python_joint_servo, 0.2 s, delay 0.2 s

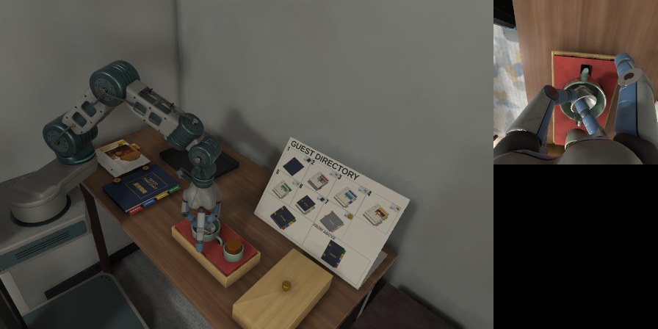R joints -27 86 36 91 4 55 -25, 415 -290 864, -6 2 -100, 80 -60 -6, 1, tips 0 -10 157, 97 0 156, 0 10 158, -98 0 155. Torso joints 568. Base. Camera -27 -922 1651, 57 58 -59, 75 -66 7
arm.servo_j([-0.479, 1.496, 0.630, 1.595, 0.072, 0.961, -0.429])
arm.gripper.move(0.001)
arm.move_thumb(0.000, -0.010, 0.157)
arm.move_index(0.097, 0.000, 0.156)
arm.move_middle(0.000, 0.010, 0.158)
arm.move_ring(-0.098, 0.000, 0.155)
torso.move(0.568)
base.move(0.000, 0.000, 0.000)

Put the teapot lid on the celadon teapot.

arm.gripper.move(0.009)
arm.move_thumb(0.000, -0.014, 0.157)
arm.move_index(0.109, 0.000, 0.150)
arm.move_middle(0.000, 0.015, 0.157)
arm.move_ring(-0.109, 0.000, 0.149)
